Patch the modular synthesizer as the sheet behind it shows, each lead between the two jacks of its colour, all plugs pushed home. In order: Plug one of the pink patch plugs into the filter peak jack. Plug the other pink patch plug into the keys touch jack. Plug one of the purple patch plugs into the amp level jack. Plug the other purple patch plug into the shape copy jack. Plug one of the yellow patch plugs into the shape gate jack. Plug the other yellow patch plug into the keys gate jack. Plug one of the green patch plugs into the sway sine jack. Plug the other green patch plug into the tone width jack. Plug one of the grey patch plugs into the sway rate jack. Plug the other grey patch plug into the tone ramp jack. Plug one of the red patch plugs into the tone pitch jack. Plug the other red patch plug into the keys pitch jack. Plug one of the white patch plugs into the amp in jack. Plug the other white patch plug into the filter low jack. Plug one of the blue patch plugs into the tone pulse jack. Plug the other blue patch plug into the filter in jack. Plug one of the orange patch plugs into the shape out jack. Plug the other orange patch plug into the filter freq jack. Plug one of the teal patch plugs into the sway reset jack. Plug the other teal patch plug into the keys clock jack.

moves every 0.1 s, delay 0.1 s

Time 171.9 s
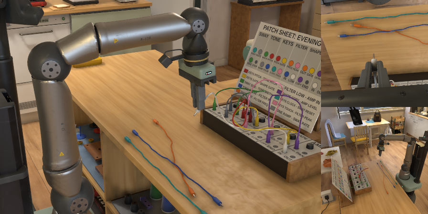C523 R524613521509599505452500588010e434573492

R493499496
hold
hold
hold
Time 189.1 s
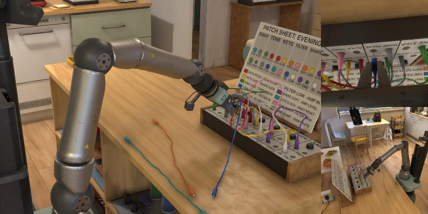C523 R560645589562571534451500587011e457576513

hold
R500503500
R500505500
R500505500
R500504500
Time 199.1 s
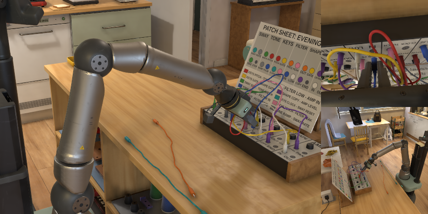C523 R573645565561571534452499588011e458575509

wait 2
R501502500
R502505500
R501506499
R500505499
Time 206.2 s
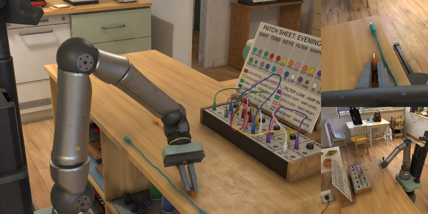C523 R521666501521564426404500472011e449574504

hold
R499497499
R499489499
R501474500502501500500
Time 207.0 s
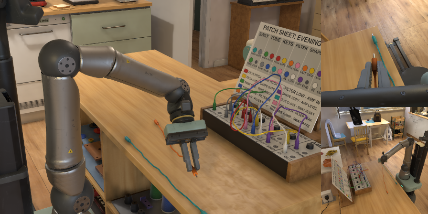C523 R522647502518574435403504477011e440573497

R523456510525510497500
R530463513526511497500
R536469517527511497500
R540475519528510497500
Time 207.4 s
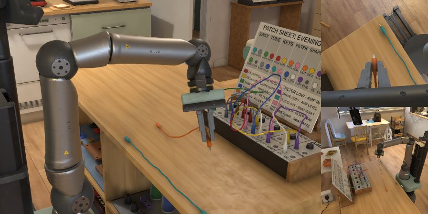C523 R533629507514593466401513497011e439573495

R542481519528510496500
R543484519528511496500
R543486520529511496500
R543488521529511496500
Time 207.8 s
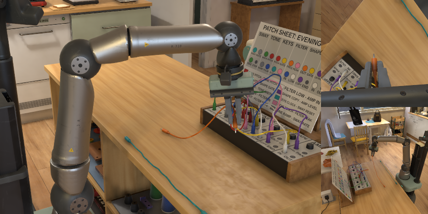C523 R551620516516599505403515519011e451574501

R542489522529511496500
R541493526530511497500
R539497529529512497500e524507506
R540500537524510497500
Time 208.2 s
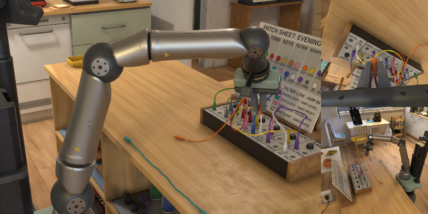C523 R570615526524587543408506539011e465576504

R540504547515506498500
R539512550507503499500
R536520551
R526533540
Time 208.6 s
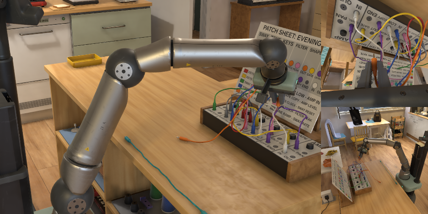C523 R587618546530577557412500547011e477582510

R513549522
R503551508
R499543502
R499530501
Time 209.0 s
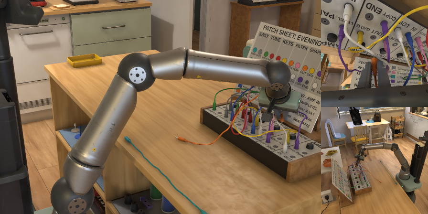C523 R592637554530576557412500547011e484586514

R499522500
R499515500
hold
hold
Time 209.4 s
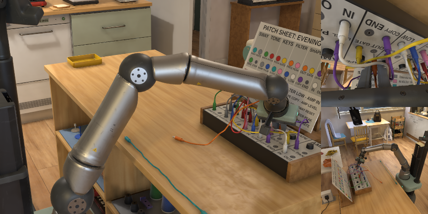C523 R592645554530577557412500547011e485586515

hold
hold
hold
hold
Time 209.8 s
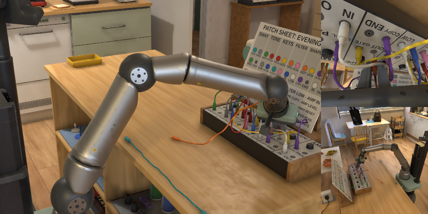C523 R592645554530577557412500547011e485586515

hold
hold
hold
hold
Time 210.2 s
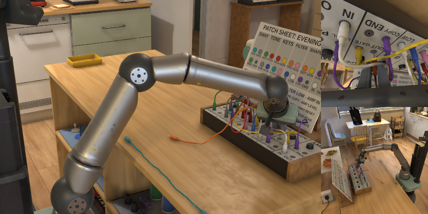C523 R592645554530577557412500547011e485586515

hold
R500503500
R500505500
R500506500e501501504
R500505500
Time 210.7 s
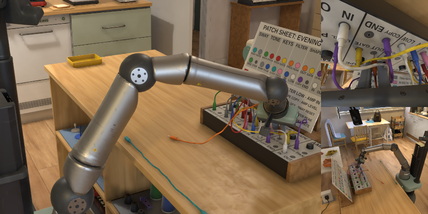C523 R592646554530577557412500547011e485586515

R500505500
R500506500
hold
hold
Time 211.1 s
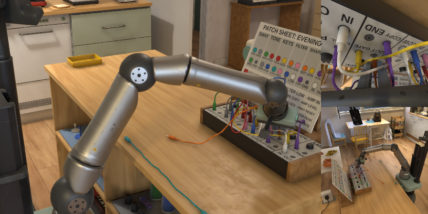C523 R592647554531576557412500547011e485586516

hold
hold
hold
hold
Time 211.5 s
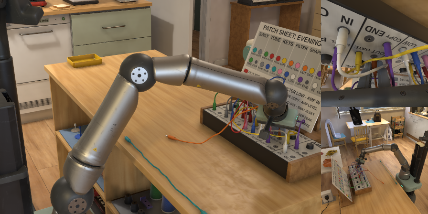C523 R592648554530576557412500547011e485587516

hold
R500507500
R500511500
R500514500
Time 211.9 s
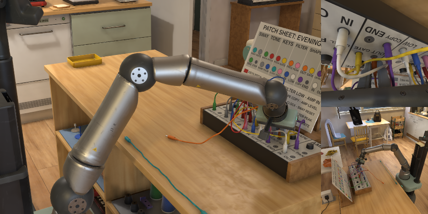C523 R592648554531576557412500547011e485586516

R500515500
R500512500
hold
hold
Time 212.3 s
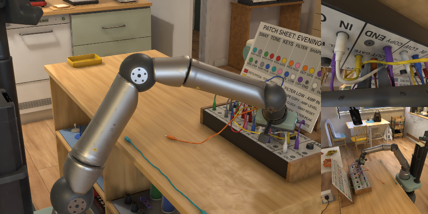C523 R592650554531575558412500547011e485586515

hold
R500507500
R500503500498500502510
R500502500498500502507
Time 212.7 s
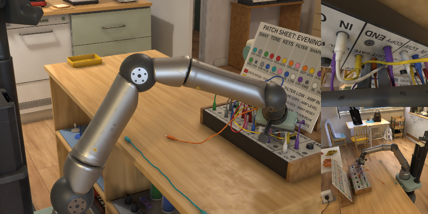C523 R592650554531576558412500547011e485587515

hold
hold
R499499499
R497494495
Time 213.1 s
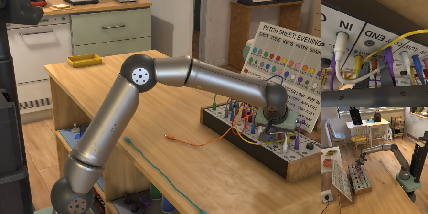C523 R592650554530577557412500547018e486587516

R495487490
R491476482
R487466475
R484458468
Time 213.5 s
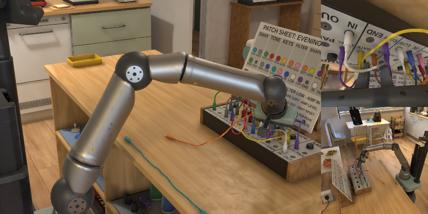C523 R589642549530577557412500547018e483585513

R480454467500500501500
R469457475499502504500
R460467487498506509500
R462486503497512516500
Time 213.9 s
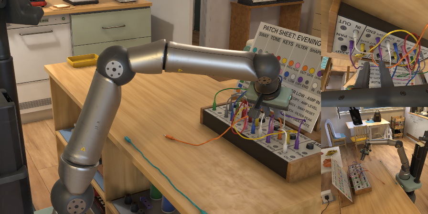C523 R577624536529579555413497550018e472579507

R470503516496516523500
R475512522495518527500
R476514522495519527500
R476514521495519527500
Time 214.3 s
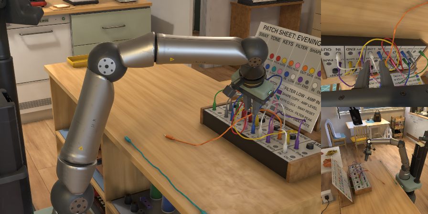C523 R564624542512589545434474570018e467578508

R476514520495519527503
R477515519495519527500
R476515519495518526500
R475515519495518526500
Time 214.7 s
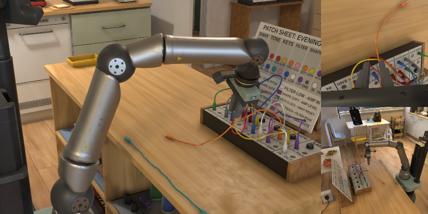C523 R554631551487592537471460587018e471580514

R474515518495519527500e510507515
R475516517495519527500
R474516518496519526500
R473516517496519526500
